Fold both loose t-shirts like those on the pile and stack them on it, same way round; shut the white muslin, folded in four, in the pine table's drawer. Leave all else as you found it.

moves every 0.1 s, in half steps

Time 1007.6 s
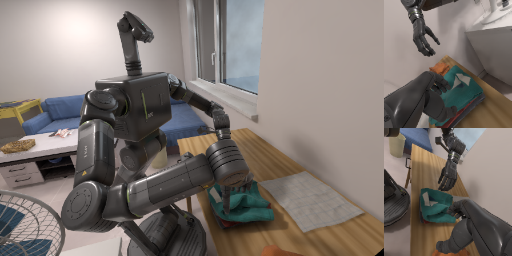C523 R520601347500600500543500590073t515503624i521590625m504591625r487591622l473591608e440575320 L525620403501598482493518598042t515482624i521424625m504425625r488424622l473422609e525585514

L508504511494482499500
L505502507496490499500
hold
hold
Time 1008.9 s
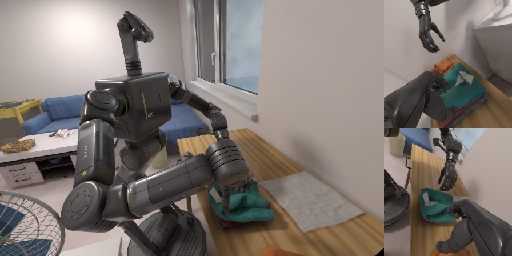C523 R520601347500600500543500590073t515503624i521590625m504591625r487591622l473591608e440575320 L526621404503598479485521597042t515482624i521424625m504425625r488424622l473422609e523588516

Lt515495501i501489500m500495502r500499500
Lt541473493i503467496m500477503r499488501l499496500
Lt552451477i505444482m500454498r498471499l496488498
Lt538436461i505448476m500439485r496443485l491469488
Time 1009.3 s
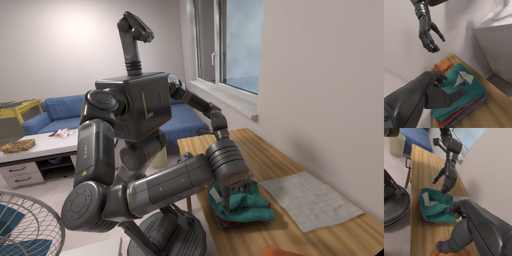C523 R520601347500600500543500590073t515503624i521590625m504591625r487591622l473591608e440575320 L526621404503598479485521597049t563450613i524381617m504391627r486405623l470415608e523588516

Lt502435454i503466478m500451480r496448480l490465482
Lt486457469i502486487r497463478l492472483
Lt487481486i501495494m500489491r499485487
Lt491495499i500497496m500491492r499493492l498493493
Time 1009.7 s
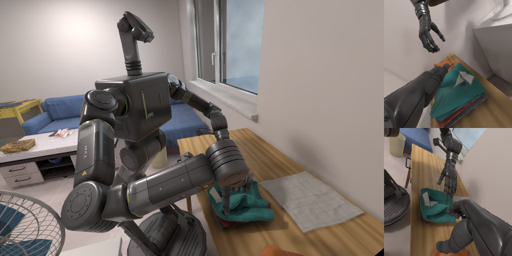C523 R520601347500600500543500590073t515503624i521590625m504591625r487591622l473591608e440575320 L526621404503598479485521597027t559397575i527359599m504352608r483357600l461381590e523588516

L498500502t497498500
L498510502500498500500l499497496
L498522502500496500500
L498530500500496500500t501500500
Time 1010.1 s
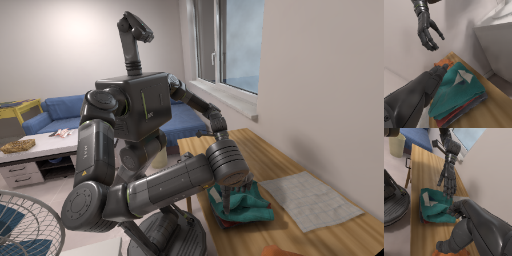C523 R520601347500600500543500590073t515503624i521590625m504591625r487591622l473591608e440575320 L526624404504598479483521596030t556396574i526357597m504346602r482355597l460378586e522589516

L498534502500494500500t501500500l500499499
L498538502500494500500
L498538502498494498500
L498536500498496498500t499500500
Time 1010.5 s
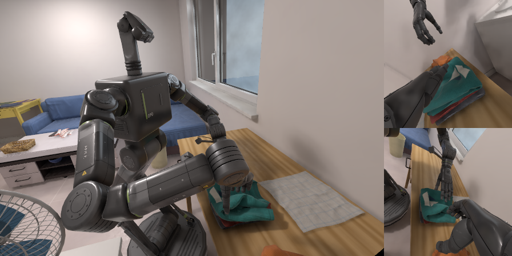C523 R520601347500600500543500590073t515503624i521590625m504591625r487591622l473591608e440575320 L526632404505598479480522595030t557396574i526357597m504346602r482355597l460377585e518592516

L498536500498496498500
L500534502498496498500
L500534502498496500500
L500528502498496500500
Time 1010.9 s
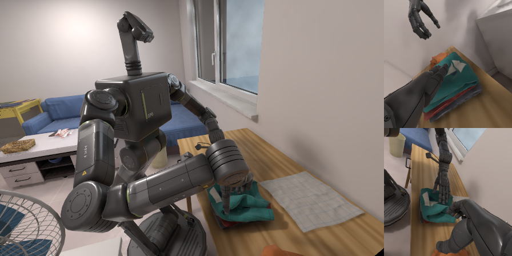C523 R520601347500600500543500590073t515503624i521590625m504591625r487591622l473591608e440575320 L526639404505597478477523595030t556396574i526357597m504346602r482355597l460377585e515596516

L498524500496498499500
L501518492493500497500
L503514481493500497500
L507510466494500499500
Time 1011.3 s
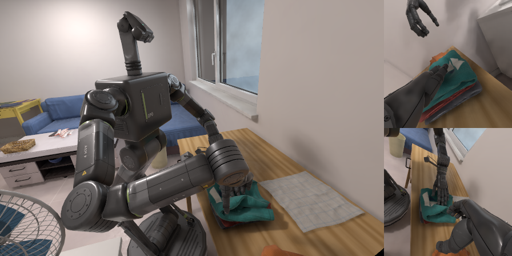C523 R520601348500600500543500590073t515503624i521590625m504591625r487591622l473591608e440575320 L526643401507596474477527594030t556396574i526357597m504346602r482355597l460377585e512598515

L507510458492500499500
L509508454489500498500
L509510456489500496500
L508508460489500498500
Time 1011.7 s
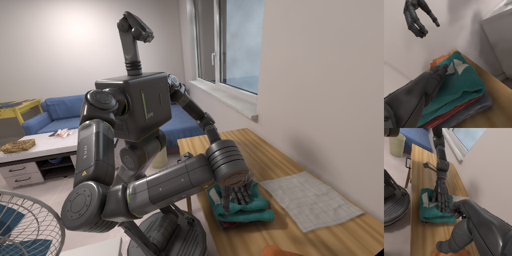C523 R520601347500600500543500590073t515503624i521590625m504591625r487591622l473591608e440575320 L528646391508594468478533592030t556396574i526357597m504346602r482355597l460377585e511601508

L506508465489500498500
L505508469489500498500
L505510469491498497500
L503510471491500497500
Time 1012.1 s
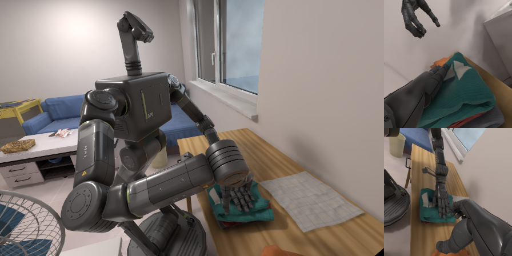C523 R520601347500600500543500590073t515503624i521590625m504591625r487591622l473591608e440575320 L530648384509592462478539589030t556396574i526357597m504346602r482355597l460377585e510604502

L504510477491500497500
L504512485491500497500
L502514489493500497500
L501516494496500499500
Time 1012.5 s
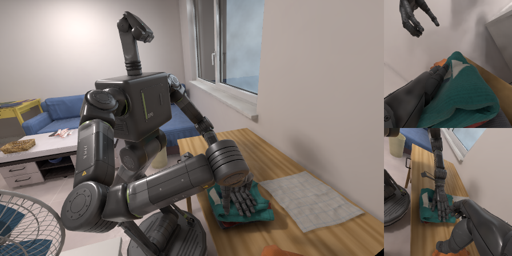C523 R520601347500600500543500590073t515503624i521590625m504591625r487591622l473591608e440575320 L531651380511590457479544587030t556396574i526357597m504346602r482355597l460377585e508605499

L500518498496500499500
hold
L498504502
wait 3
Lt499500500
hold
hold
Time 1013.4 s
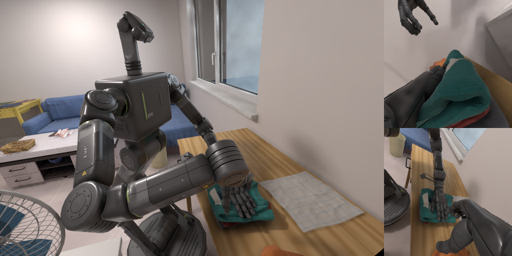C523 R520601347500600500543500590073t515503624i521590625m504591625r487591622l473591608e440575320 L531653380511589456479545586030t555396574i526357597m504346602r482355597l460377585e507606498

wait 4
Ll501501501
hold
Lt499500501
Lt498499501
Lt497499501l499499499
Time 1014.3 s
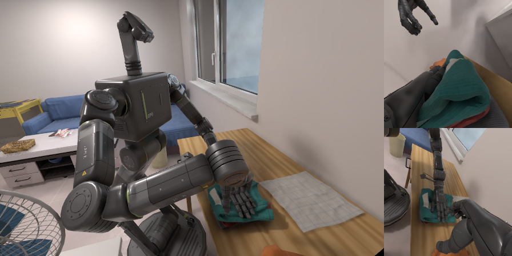C523 R520601347500600500543500590073t515503624i521590625m504591625r487591622l473591608e440575320 L531653380511589456479545587030t554396575i526357597m504346602r482355597l461378586e507606498

Lt497499500
hold
L500494500
L500482500
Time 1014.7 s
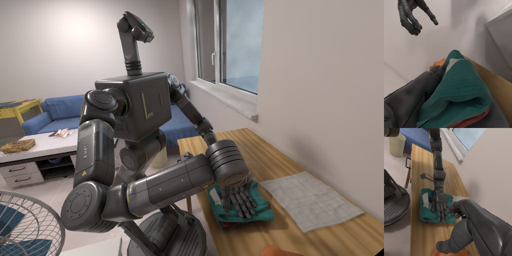C523 R520601347500600500543500590073t515503624i521590625m504591625r487591622l473591608e440575320 L531652380511589456479545587029t552395574i526357597m504346602r482355597l460377585e507606498

L500468502502500502500t501500500
L501462504t502500500
L498460502t503501500
L496464503
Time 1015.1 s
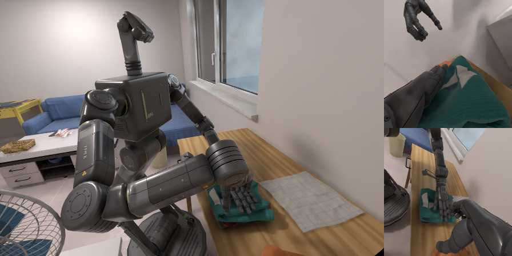C523 R520601347500600500543500590073t515503624i521590625m504591625r487591622l473591608e440575320 L530645380510590457478544587029t554396575i526357597m504346602r482355597l460377585e509605499

L490466500t502501500e507496503
L479470497
L467474495t501500500
L457480495
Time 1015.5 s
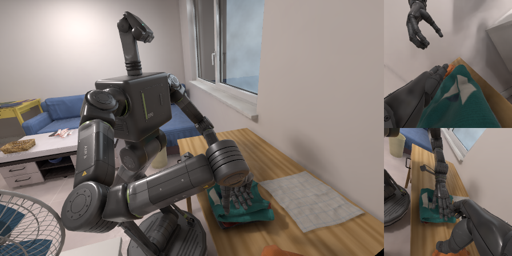C523 R520601347500600500543500590073t515503624i521590625m504591625r487591622l473591608e440575320 L526640379511590457478544587030t556396575i526357597m504346602r482355597l460377585e509605499

L456484493
L458490493
L469492495t501500500
L482496499
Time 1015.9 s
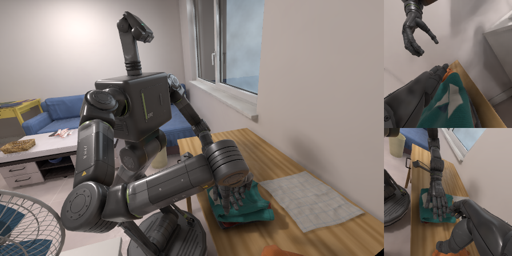C523 R520601347500600500543500590073t515503624i521590625m504591625r487591622l473591608e440575320 L518638378511590457478544587030t557396574i526357597m504346602r482355597l460377585e503608498

hold
hold
L500498502t498499500
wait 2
Lt501500500
L501498504
hold
Lt499500500
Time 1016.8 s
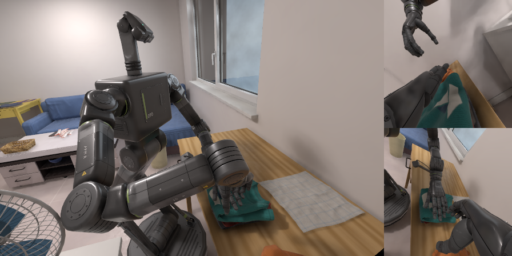C523 R520601347500600500543500590073t515503624i521590625m504591625r487591622l473591608e440575320 L518638378511590457478544587030t558397574i526357597m504346602r482355597l460377585e503609498

Lt498499500
hold
Lt499500500
L494504501
L488510500
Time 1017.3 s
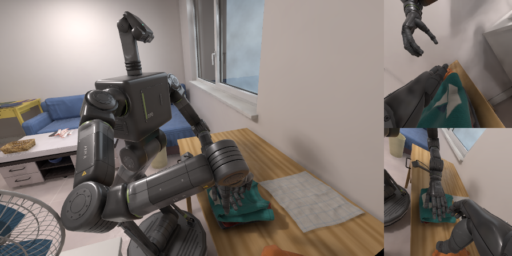C523 R520601347500600500543500590073t515503624i521590625m504591625r487591622l473591608e440575320 L518639378511590457478544587030t556396574i526357597m504346602r482355597l460377585e503609498

L483516497
L481518495
L481522497498500498500t499499500
L484526499
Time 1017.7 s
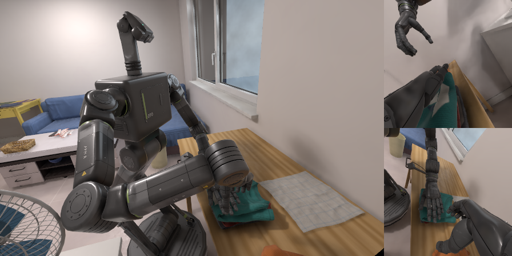C523 R520601347500600500543500590073t515503624i521590625m504591625r487591622l473591608e440575320 L514643376511589457479545587030t556396574i526357597m504346602r482355597l460377585e499611497

L488530500
L492528499498500500500
L494530501t501500500
L496530501498500498500
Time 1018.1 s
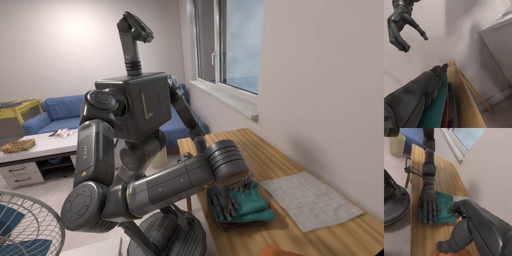C523 R520601347500600500543500590073t515503624i521590625m504591625r487591622l473591608e440575320 L513650376511589456479546586030t556396574i526357597m504346602r482355597l460377585e495613496

L498530500498500498500
L500528500
L500526502498500500500t498500500
L498522502m500500499
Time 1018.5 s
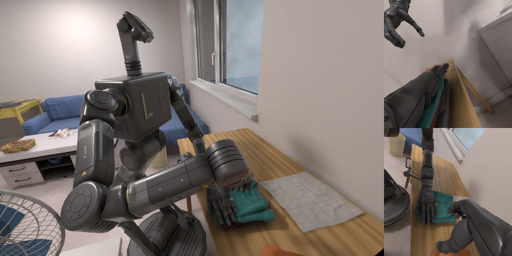C523 R520601347500600500543500590073t515503624i521590625m504591625r487591622l473591608e440575320 L513655376512588454479547586031t557397574i526357597m504346602r482355597l460376584e493614495

L499516504t499500500m501500499
L499514504t498499501r500500501l501502502
Lt499499500m501500499
Lt499500500i501500500m501500498r501501501
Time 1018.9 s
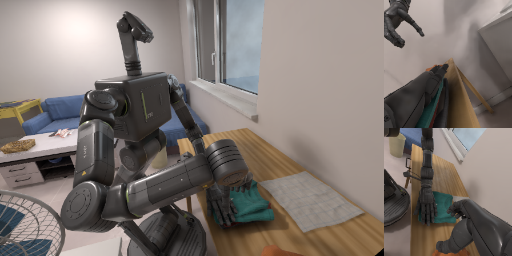C523 R520601348500600500543500590073t515503624i521590625m504591625r487591622l473591608e440575320 L513655375512588454479548585029t556396574i526356597m504347603r482354597l460376584e493614495

Lm501500498l501502502
Lt499500500m501500497r501501501l501502503
Li500500501
Lm500499495
